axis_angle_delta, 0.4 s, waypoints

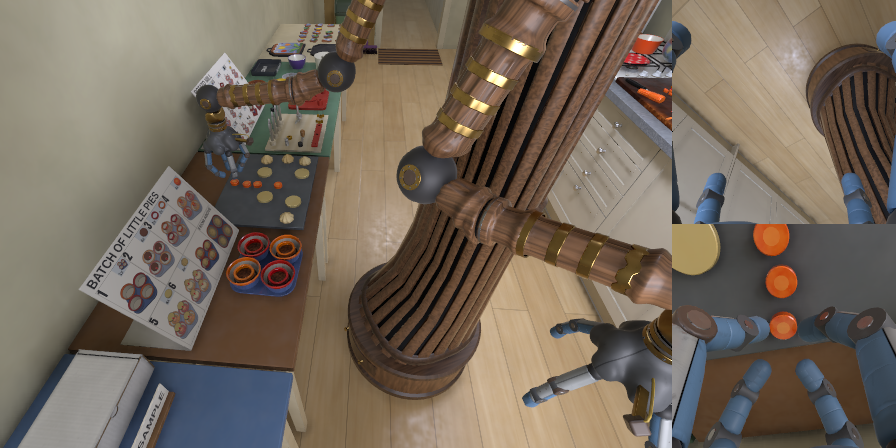R 612 -479 75, 0 0 -100, 99 17 0, 42, tips 0 -32 178, 31 0 177, 0 30 178, -32 0 178. L 110 589 223, 0 0 -100, 97 -25 0, 195, tips 0 110 179, 110 0 179, 0 -110 179, -110 0 179. Base. Camera 580 623 841, -23 -66 -72, -94 34 -1

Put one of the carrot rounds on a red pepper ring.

right position: 0.0 0.0 -1.5; gripper: 4.5; thumb: 0.0 0.0 0.1; index: 0.1 0.0 0.1; middle: 0.0 0.2 0.1; ring: 0.0 0.0 0.1
left position: 0.0 0.0 0.0
base: 0.0 0.0 0.0
